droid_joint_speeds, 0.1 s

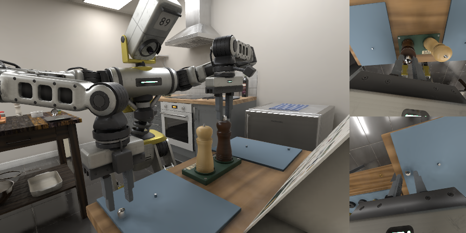R joints 97 56 -104 104 -89 81 -138, 439 -260 49, 0 0 -100, -11 99 0, 30. L joints 109 34 -95 105 -74 91 61, 406 106 169, -1 0 -100, -18 -98 0, 24. Torso joints 384. Base. Camera 792 -356 284, -81 56 -19, 58 81 -5

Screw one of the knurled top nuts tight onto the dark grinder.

[0.00, 0.00, 0.00, 0.00, 0.00, 0.00, 0.00, 0.72, -0.01, 0.05, 0.01, 0.03, 0.00, -0.03, 0.08, 0.78, 0.000, 0.000, 0.000, 0.00]
